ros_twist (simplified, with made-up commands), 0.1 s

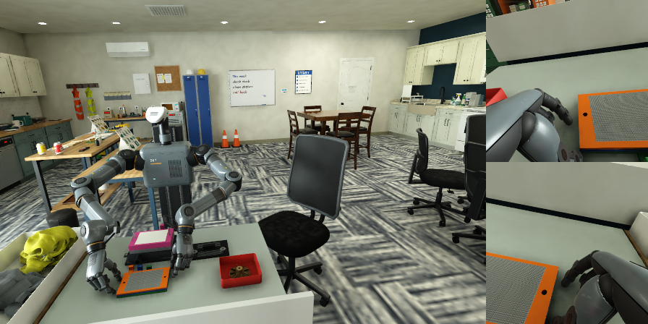R 751 -137 814, 2 44 -90, 98 -18 -6, 28, tips 17 16 123, 26 77 125, 6 44 75, -13 40 67. L 712 75 816, 15 -41 -90, -93 -36 1, 23, tips 17 -20 124, 26 -76 124, 6 -44 75, -13 -40 67. Base. Camera 1587 236 1491, -95 14 -28, 15 99 -4

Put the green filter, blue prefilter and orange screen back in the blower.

right_twist: {linear: {x: 0.000, y: 0.000, z: 0.000}, angular: {x: 0.00, y: 0.00, z: 0.00}}
right_gripper: {position: 0.028}
right_thumb: {thumb_x: 0.000, thumb_y: 0.000, thumb_z: 0.000}
right_index: {index_x: 0.000, index_y: 0.000, index_z: 0.000}
right_middle: {middle_x: 0.000, middle_y: 0.000, middle_z: 0.000}
right_ring: {ring_x: 0.000, ring_y: 0.000, ring_z: 0.000}
left_twist: {linear: {x: 0.029, y: -0.005, z: 0.002}, angular: {x: 0.00, y: 0.00, z: 0.00}}
left_gripper: {position: 0.029}
left_thumb: {thumb_x: -0.003, thumb_y: 0.012, thumb_z: -0.005}
left_index: {index_x: 0.000, index_y: 0.001, index_z: 0.010}
left_middle: {middle_x: 0.000, middle_y: 0.000, middle_z: 0.000}
left_ring: {ring_x: 0.000, ring_y: 0.000, ring_z: 0.000}
cmd_vel: {linear: {x: 0.000, y: 0.000}, angular: {z: 0.00}}
